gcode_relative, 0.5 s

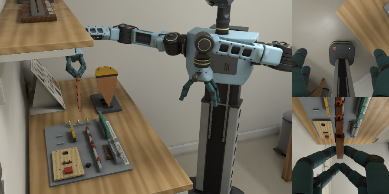R 428 -578 303, 49 48 -73, -70 71 0, 5, tips 18 -11 130, 19 10 130, -19 4 131, -19 -6 131. L 475 29 310, 0 0 -100, 0 -100 0, 112, tips 19 66 131, 19 -66 131, -19 -66 131, -19 66 131. Base. Camera 1564 330 822, -82 -40 -41, -43 90 -1

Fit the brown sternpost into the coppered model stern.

T1 G91 G1 X-0.7 Y-0.4 Z-0.1 A0.0 B0.0 C0.0 S0.0
T2 G91 G1 X-0.6 Y-0.4 Z0.2
M100 (base) -132.3 -72.1 0.1
